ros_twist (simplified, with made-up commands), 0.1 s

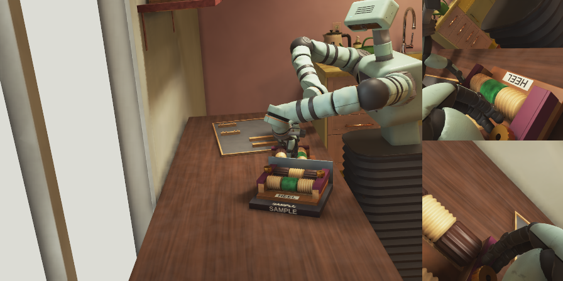R 432 125 67, 0 0 -100, 98 -18 0, 30, tips 12 18 104, 20 60 105, 6 61 105. L 446 290 69, -1 0 -100, 36 93 0, 30, tips 13 -18 104, 20 -61 106, 5 -61 105. Base. Camera 610 1730 625, 7 -95 -31, -100 -5 -8

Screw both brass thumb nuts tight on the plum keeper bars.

right_twist: {linear: {x: 0.003, y: 0.004, z: 0.002}, angular: {x: -0.01, y: 0.01, z: 0.92}}
right_gripper: {position: 0.031}
right_thumb: {thumb_x: -0.003, thumb_y: -0.014, thumb_z: 0.005}
right_index: {index_x: 0.000, index_y: 0.020, index_z: 0.005}
right_middle: {middle_x: 0.001, middle_y: 0.016, middle_z: 0.008}
left_twist: {linear: {x: 0.000, y: 0.000, z: 0.000}, angular: {x: -0.01, y: 0.00, z: 0.04}}
left_gripper: {position: 0.028}
left_thumb: {thumb_x: 0.000, thumb_y: -0.024, thumb_z: 0.000}
left_index: {index_x: 0.000, index_y: 0.035, index_z: 0.000}
left_middle: {middle_x: 0.000, middle_y: 0.025, middle_z: 0.000}
cmd_vel: {linear: {x: 0.000, y: 0.000}, angular: {z: 0.00}}
